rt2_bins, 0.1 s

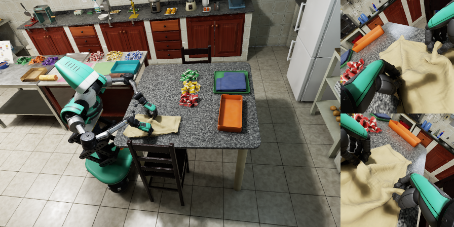R 552 -102 818, -3 13 -99, 98 17 -1, 0, tips 19 44 121, 26 59 125, 4 59 125, -13 53 122, -28 56 109. L 554 61 822, -1 -14 -99, -99 16 -1, 2, tips 18 -43 122, 23 -61 125, 4 -59 125, -12 -55 120, -27 -56 109. Base. Camera 1069 -1245 2109, -19 71 -68, 98 14 -13

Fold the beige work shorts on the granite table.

0 128 128 132 128 128 128 255 128 128 128 128 127 128 128 128 128 128 128 128 128 128 128 128 128 132 128 128 128 255 128 128 128 128 128 128 128 128 128 128 128 128 128 128 128 128 128 128
